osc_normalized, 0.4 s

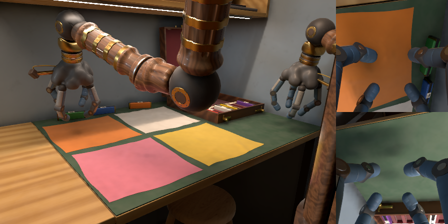R 405 -374 73, 27 -7 -96, 69 71 14, 60, tips 0 -40 179, 40 0 179, 0 40 179, -39 0 179. L 688 337 70, 32 -3 -95, 63 75 19, 74, tips 0 48 177, 45 0 177, 0 -45 177, -45 0 177. Base. Camera -223 471 324, 85 -46 -28, -47 -88 3

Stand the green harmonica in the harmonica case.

[0.000, 0.000, 0.000, 0.000, 0.000, 0.000, 0.39, 0.000, 0.000, 0.000, 0.000, 0.000, 0.000, 0.000, 0.000, 0.000, 0.000, 0.000, 0.000, 0.241, -0.017, -0.003, 0.010, -0.002, -0.067, 0.40, 0.000, -0.019, 0.007, -0.016, 0.000, 0.008, 0.000, 0.016, 0.008, 0.016, 0.000, 0.008, 0.000, 0.000, 0.000]
